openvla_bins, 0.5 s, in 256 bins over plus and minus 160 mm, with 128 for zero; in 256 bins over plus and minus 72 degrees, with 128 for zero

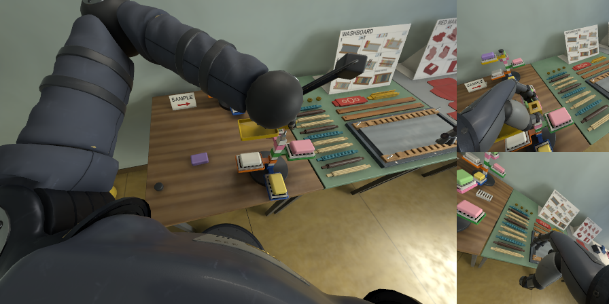R 498 8 323, 1 54 84, 6 -84 54, 70, tips 15 4 125, 23 89 126, 6 89 125, -10 40 66, -22 39 59. L 161 -83 401, 52 40 75, 12 84 -53, 20, tips 15 -30 124, 24 -65 125, 7 -65 125, -10 -43 56, -22 -42 51. Base. Head 18 57. Camera 1376, 0 -54 -84

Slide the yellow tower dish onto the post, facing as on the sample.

128 128 128 128 128 128 185 128 128 128 128 128 128 128 128 128 128 128 128 128 128 128 129 132 131 128 127 128 14 128 128 128 128 128 128 128 128 128 128 128 128 128 128 128 128 128 128 128 128
